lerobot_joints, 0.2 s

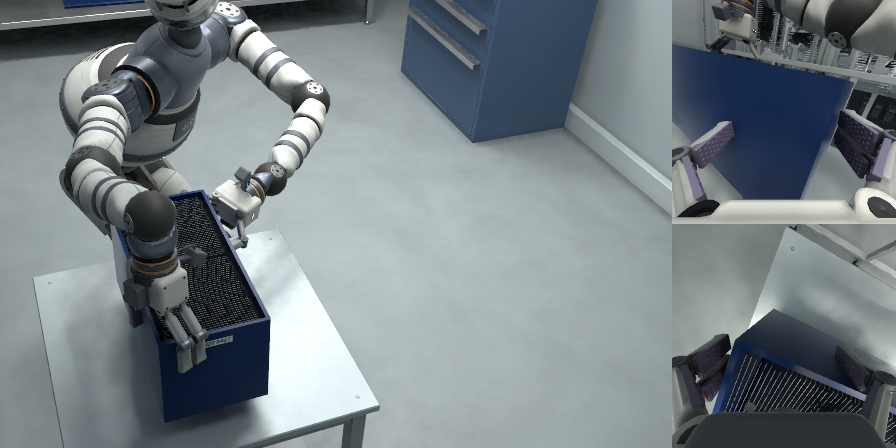R joints 135 65 102 38 72 106 -100, 424 -635 833, 5 -6 -100, -94 33 -7, 120. L joints 103 -12 83 76 17 -13 69, 315 -360 811, -18 -98 0, -96 18 20, 120. Torso joints 312. Camera 942 -1359 1733, -27 75 -60, 92 38 6
{"right_j1.pos": 134.8, "right_j2.pos": 65.1, "right_j3.pos": 101.7, "right_j4.pos": 38.2, "right_j5.pos": 72.0, "right_j6.pos": 105.8, "right_j7.pos": -100.1, "right_grip.pos": 100, "left_j1.pos": 103.3, "left_j2.pos": -11.7, "left_j3.pos": 83.3, "left_j4.pos": 75.7, "left_j5.pos": 16.9, "left_j6.pos": -13.3, "left_j7.pos": 68.9, "left_grip.pos": 100, "t1.pos": 312.3}

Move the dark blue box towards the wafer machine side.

{"right_j1.pos": 137.4, "right_j2.pos": 70.6, "right_j3.pos": 102.4, "right_j4.pos": 45.2, "right_j5.pos": 72.2, "right_j6.pos": 108.6, "right_j7.pos": -99.0, "right_grip.pos": 100, "left_j1.pos": 104.5, "left_j2.pos": -14.9, "left_j3.pos": 84.7, "left_j4.pos": 77.2, "left_j5.pos": 18.9, "left_j6.pos": -7.4, "left_j7.pos": 70.7, "left_grip.pos": 100, "t1.pos": 312.7}
